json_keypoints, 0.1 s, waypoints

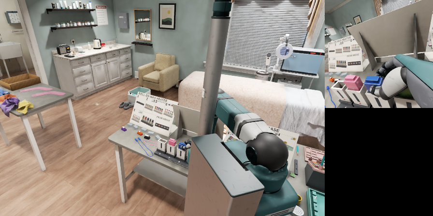R 42 582 142, -54 65 -54, 77 64 1, 19, tips 15 29 124, 21 63 125, 3 64 125. Base. Camera -381 -355 958, 25 85 -46, 96 -27 1
{"arm": {"points": [107.0, 504.3, 207.1, 27.4, 569.5, 142.3, 57.1, 594.5, 142.6], "thumb": [15.0, 29.3, 123.8], "index": [21.4, 62.7, 125.4], "middle": [3.3, 63.6, 124.7]}, "base": [0.0, 0.0, 0.000]}

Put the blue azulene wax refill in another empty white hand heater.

{"arm": {"points": [107.2, 503.7, 207.2, 33.3, 573.6, 142.4, 51.6, 589.0, 142.6], "thumb": [16.0, 33.3, 122.8], "index": [20.9, 59.2, 124.4], "middle": [3.8, 61.6, 124.2]}, "base": [-0.3, 0.0, 0.000]}
